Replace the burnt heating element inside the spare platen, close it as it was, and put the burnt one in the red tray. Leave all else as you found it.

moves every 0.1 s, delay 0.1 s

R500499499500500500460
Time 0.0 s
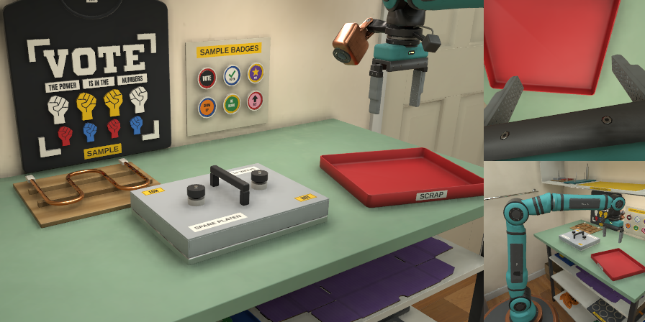C519 R578567518500600500417500444110

R490501494500505500460
R475504487500512500460
R460507480500519500461
R451509475500523500500
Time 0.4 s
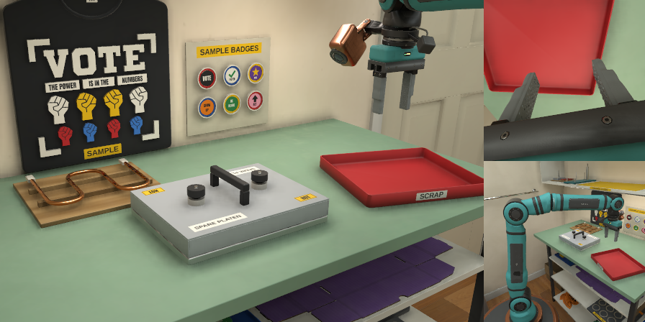C519 R572568515500600500412500452046

R447510474500525500500
R446511473500525500500
R445510473501526500500
R445510473501526500500
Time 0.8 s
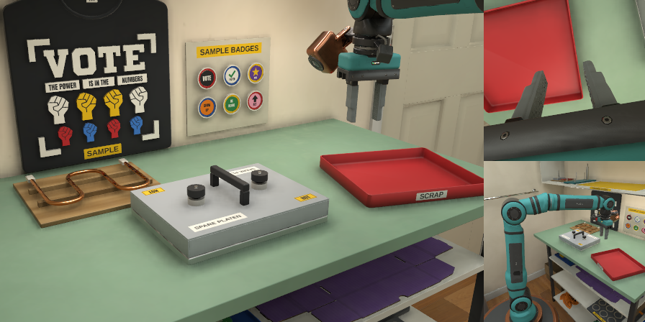C519 R556572507501600500403500477046

R445510473500526501500
R445511473500526501500
R445511473500526501500
R445511473500526500500
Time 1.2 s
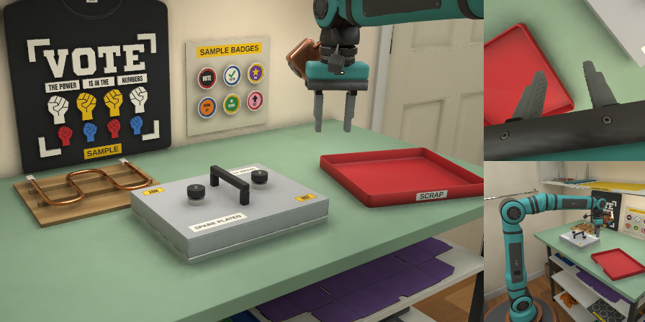C519 R540575500500600500400500504046

R445511473500526500500
R445511473500526500500
R445511473500526501500
R445511473500526501500
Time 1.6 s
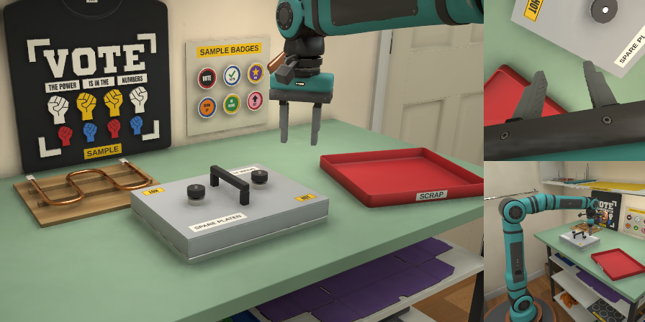C519 R523579492501600500405501532046

R450513476500524501500
R458517479500520501500
R470516485500514500500
R483512491
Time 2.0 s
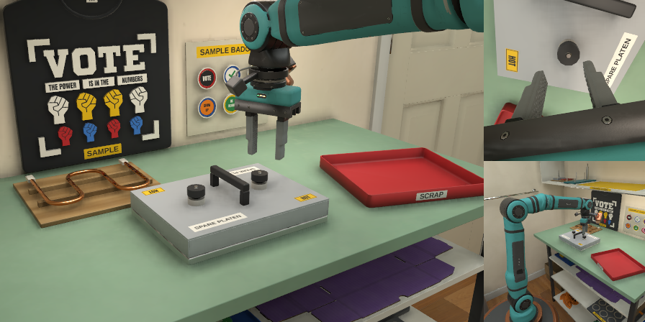C519 R509584485500600500415500552046

R492505495500504500500
hold
R500499499
hold
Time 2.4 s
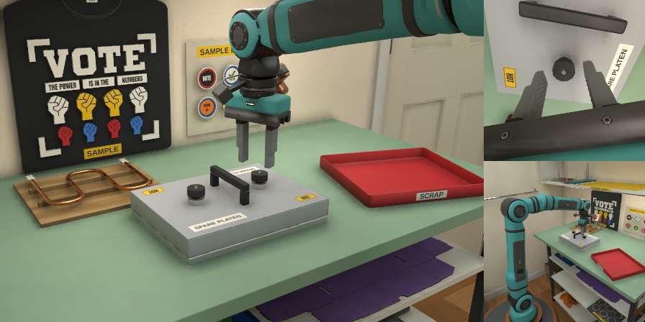C519 R506585484500600500417500555046

R501499500
hold
hold
R502498499
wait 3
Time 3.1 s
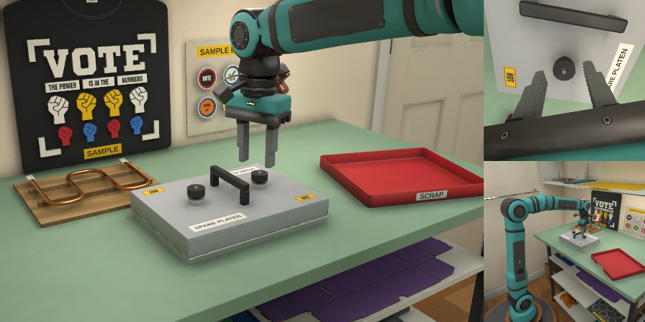C519 R507585484500600500417500555046

R501499500
R503500502
R506503504
R506511504
R504519502
R502523500
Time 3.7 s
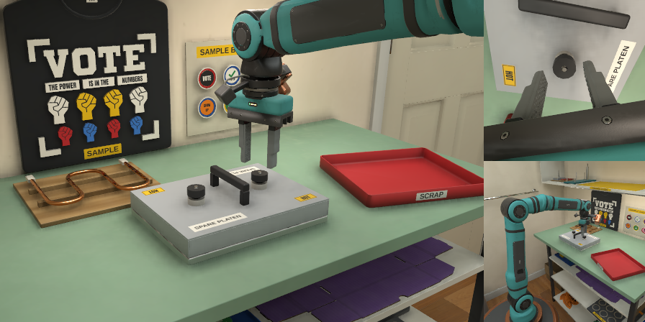C519 R508587485500600500417500555046

R501521499
R501514499
R501506500500499501500
hold
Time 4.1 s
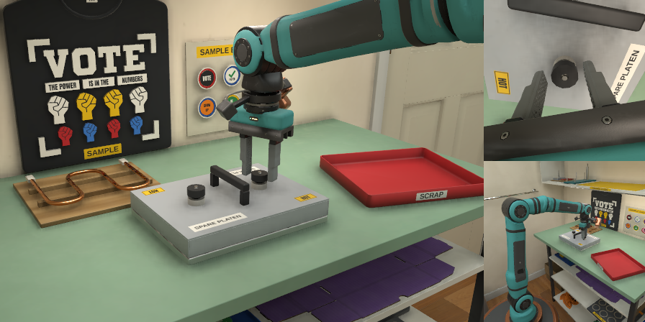C519 R508593485500600500417500555046

hold
R500499499500500500500
R500499499500500500460
R500499499500500500460
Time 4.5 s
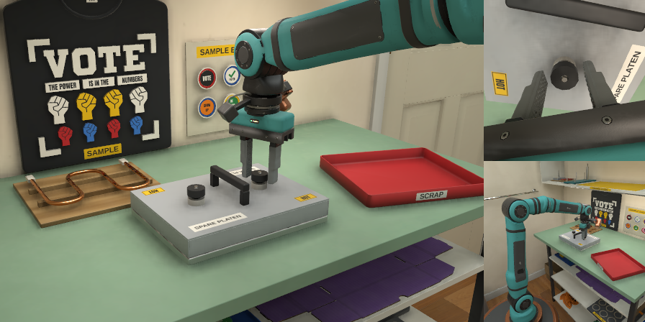C519 R508594485500600500416500555044

R501499499500500500467
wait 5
R500499499
hold
R500499498
hold
hold
R500499498500477500500
R500499499500454500500
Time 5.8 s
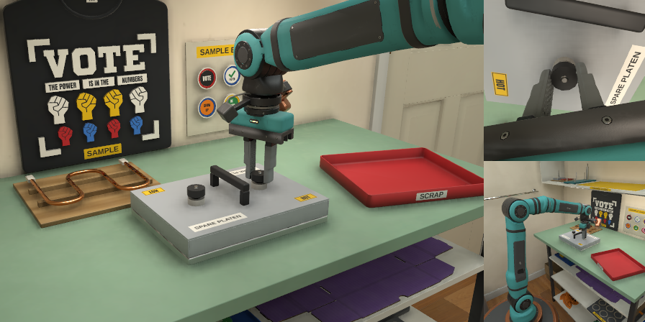C519 R508594485500600500415500553029

R500499499500434500500
R500499499500425500500
R500499499500422500500
R500499498500421500500
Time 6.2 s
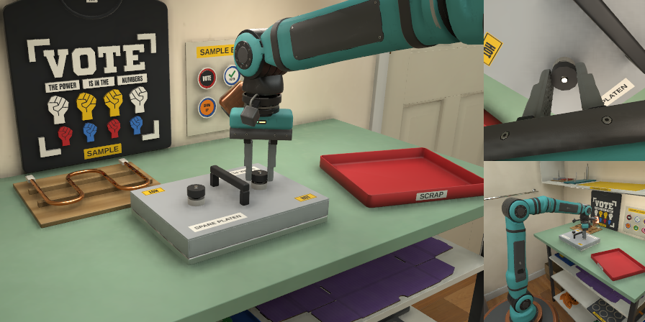C519 R508594485500600500401500483029

R500499498500421500500
R500499498500422500500
R500499498500422500500
R500499498500422500500
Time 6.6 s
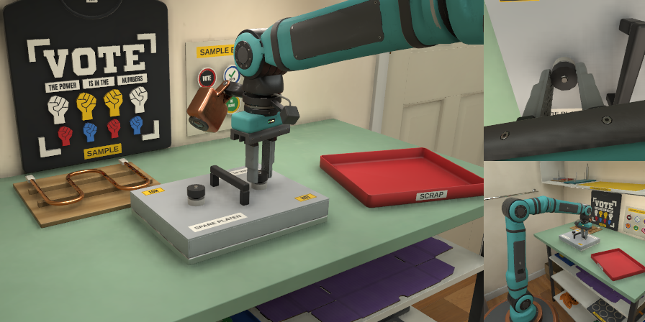C519 R508593485500600500445500416029

R500499498500421500500
R500499498500421500500
R500499498500421500500
R500499498500421500500
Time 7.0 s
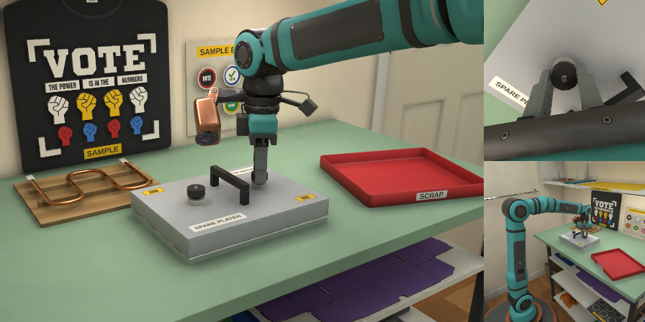C519 R508593485500600500525500403029

R500499498500421500500
R500499498500421500500
R500499498500421500500
R500499498500422500500
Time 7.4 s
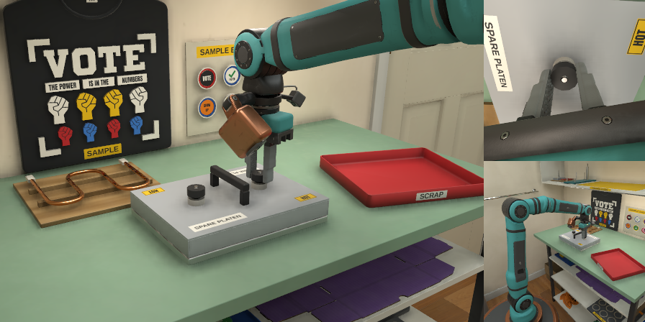C519 R508593485500600500588500453029

R500499498500422500500
R500499498500425500500
R500499498500444500500
hold
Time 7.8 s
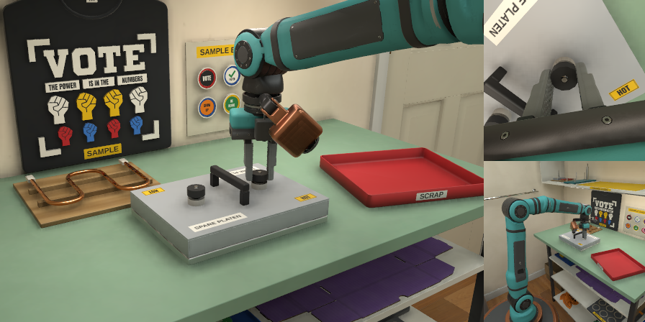C519 R508593485500600500596500529029

R500499498500486500500
hold
hold
hold
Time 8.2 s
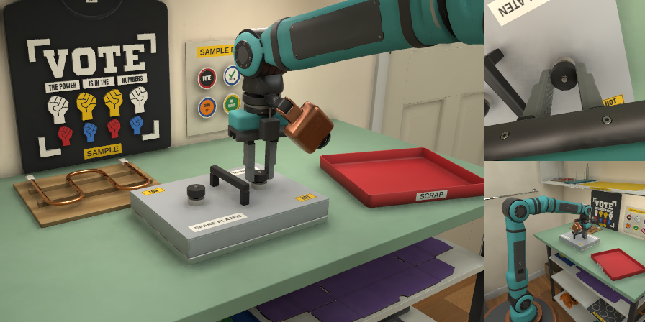C519 R508593485500600500592500540029

R500499498500522500512
R500499498500544500500
R500499498500563500500
R501499499500571500500
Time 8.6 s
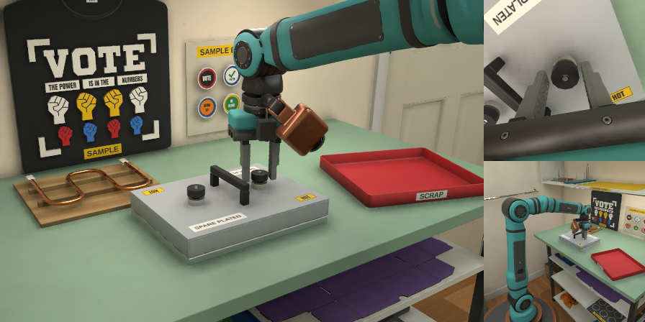C519 R508593485500600500600500508041

R501499500500573500500
R501499500500574501500
R501499500500574501500
R501499499500574501500
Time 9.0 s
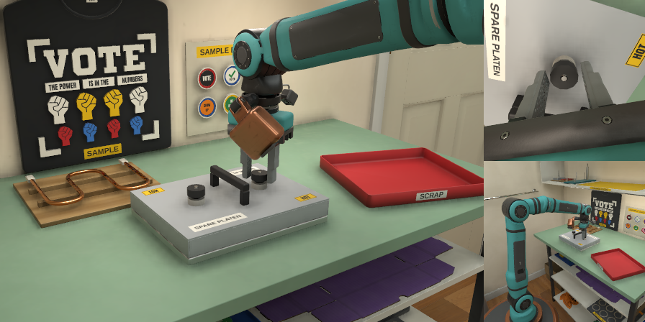C519 R508593485500600500577500436041

R501499499500574500500
R500499499500574500500
R500499499500575500500
R500499499500575500500
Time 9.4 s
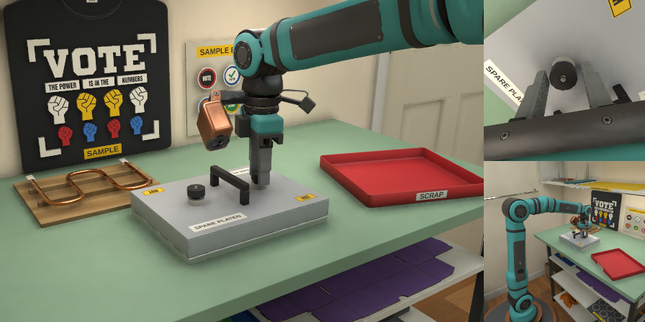C519 R508594485500600500510500400041

R501499499500575500500
R501499499501574500500
R501499499501574500500
R501498499501574500500
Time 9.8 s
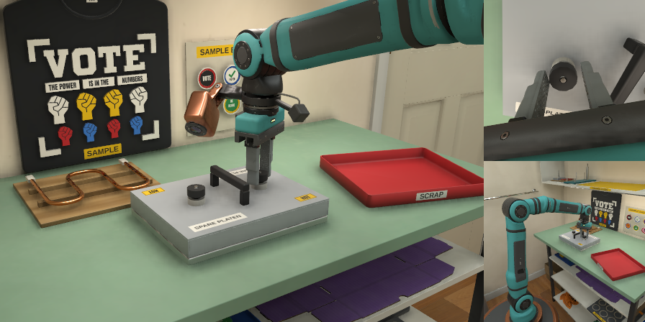C519 R508594485500600500436500423041

R501498499500574500500
R500498500500574500500
R500499500500574500500
R500499500501574500500
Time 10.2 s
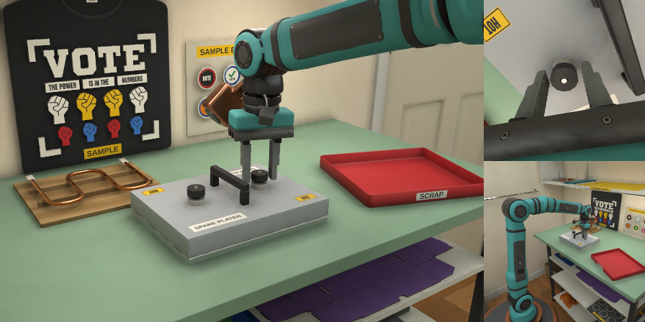C519 R508593485500600499400500491041

R501499499501575500500
R501499499500575500500
R501499499500575500500
R500499499500574500500
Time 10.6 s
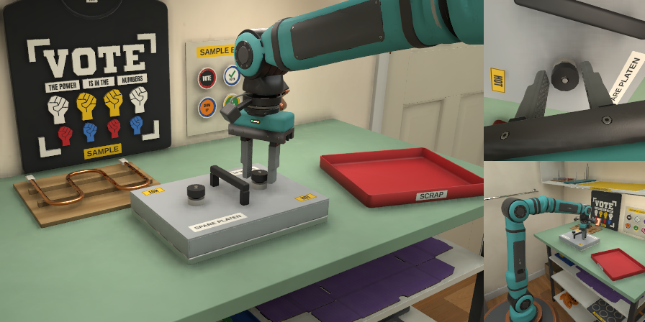C519 R508593485499600500423500564041

R500499499500574499500
R500499499500574499500
R501499500500574500500
R501499500500571500500
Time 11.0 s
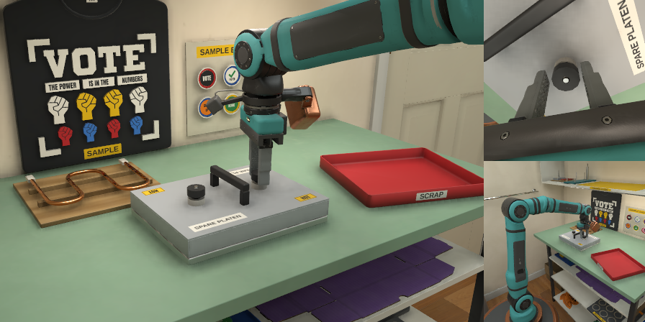C519 R508594485500600500491500600041

R501499500500553500500
hold
R500499499
R500499499499500500460
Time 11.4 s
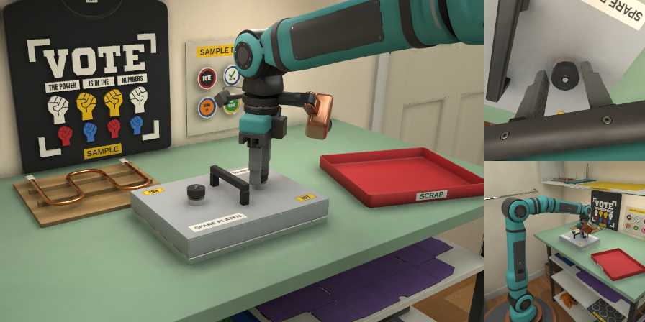C519 R508594485500600500536500593041

R501498499500479500500
R501498499500457500500
R501498499500439500500
R501498499500430500500
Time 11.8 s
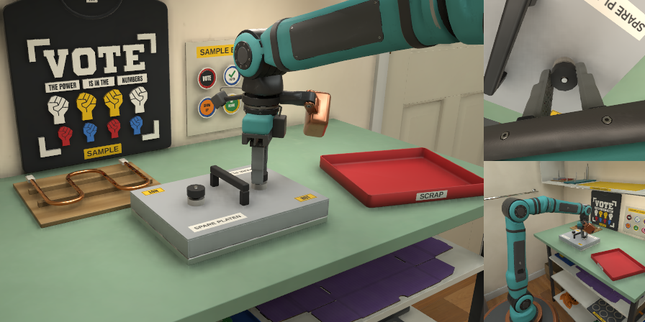C519 R508594485500600500505500600029

R501498499500426500500
R500498499500426500500
R500498499500426500500
R500498499500426500500
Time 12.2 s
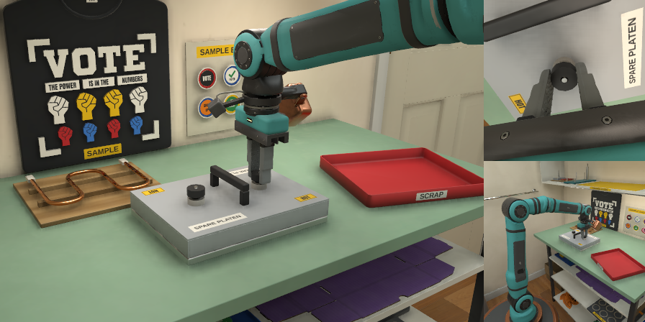C519 R508594485500600500433500575029

R500498499500425500500
R500498499500425500500
R500498499500425500500
R500498499500426500500
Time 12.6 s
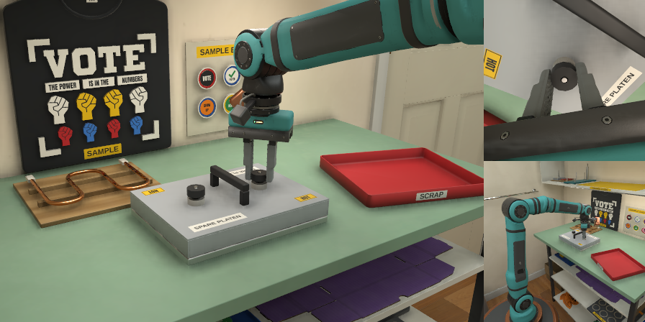C519 R508593485500600500400500505029

R500498499500426500500
R500498499500426500500
R500498499500425500500
R500498499500425500500
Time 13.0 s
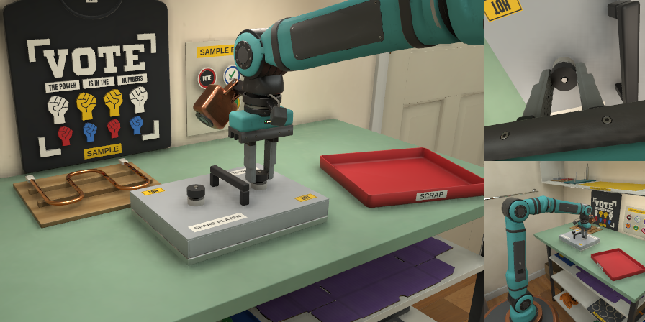C519 R508593485500600500426500433029

R500498499500425500500
R500498499500426500500
R500498499500426500500
R500498499500426500500
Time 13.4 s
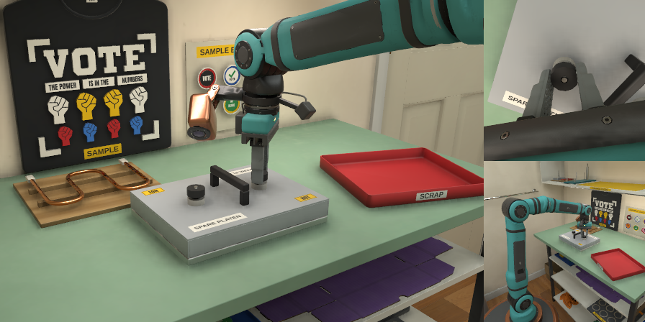C519 R508593485500600500495500400029

R500498499500426500500
R500498499500426500500
R500498499500425500500
R500498499500425500500
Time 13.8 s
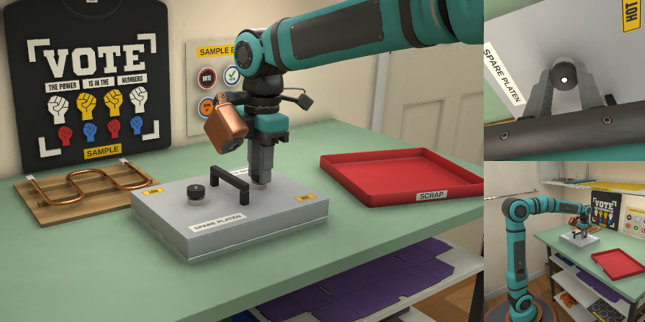C519 R508593485500600500567500425029

R500498499500425500500
R500498499500426500500
R500498498500426500500
R500498498500429500500
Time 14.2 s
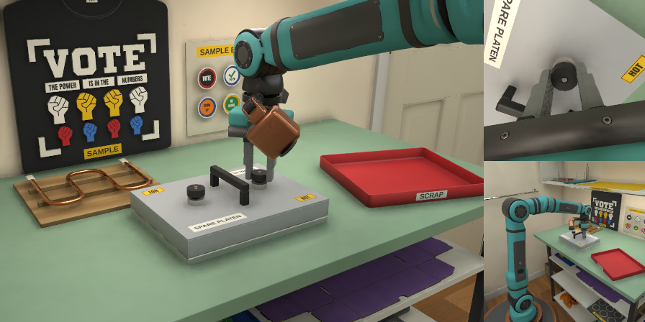C519 R508593485500600500600500495029

R500498498500447500500
hold
hold
hold
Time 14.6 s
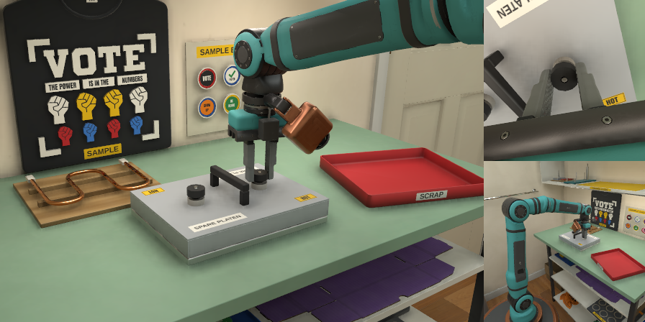C519 R508593485500600500592500539029

hold
hold
R500498499500522500512
R500498499500544500500
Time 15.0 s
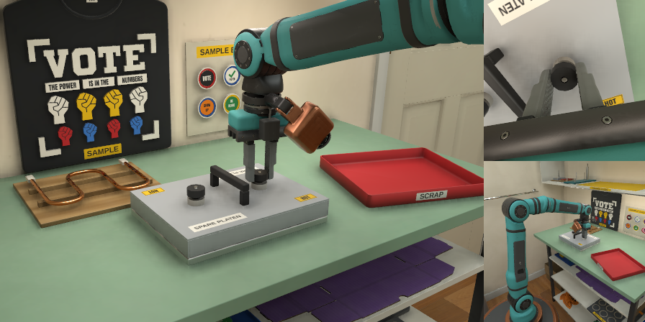C519 R508593485500600500593500538040

R500499499500563500500
R501500499500571500500
R501500499500573501500
R501499499500574501500
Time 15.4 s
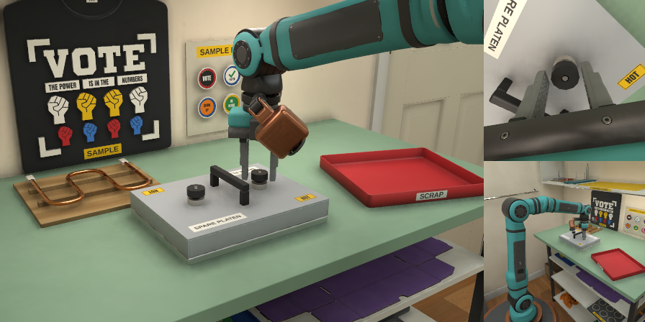C519 R508593485500600500596500470041

R501499500500574501500
R501499500500574500500
R501499500500574500500
R501498499500574500500
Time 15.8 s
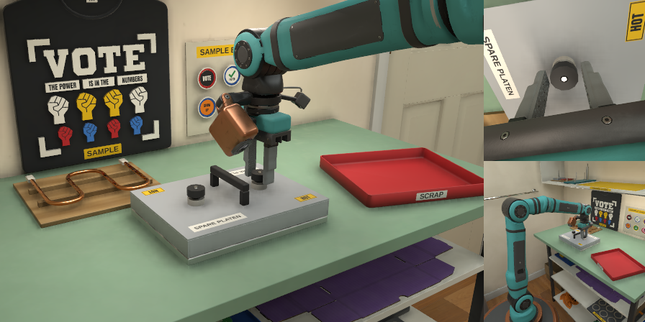C519 R508593485500600500547500412041

R500498499500575500500
R500498499500575500500
R500499499500575500500
R501499499501574500500
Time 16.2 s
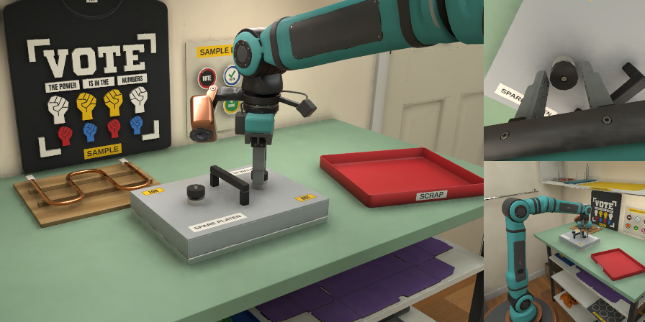C519 R508593485500600499470499405041

R501499499501574500500
R501499499501574500500
R501499499501574500500
R500499500500574500500
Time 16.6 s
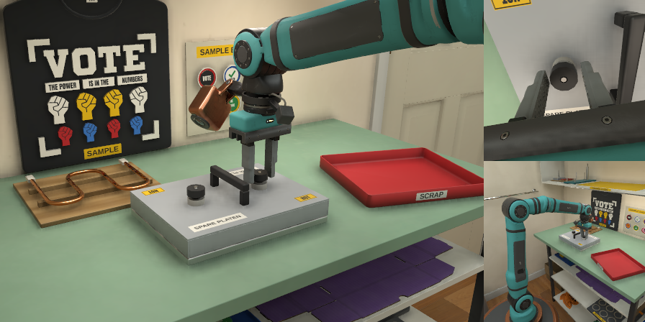C519 R508593485500600500412500453041

R500499499500574500500
R500499500500574500500
R501499499500575500500
R501498499501575500500
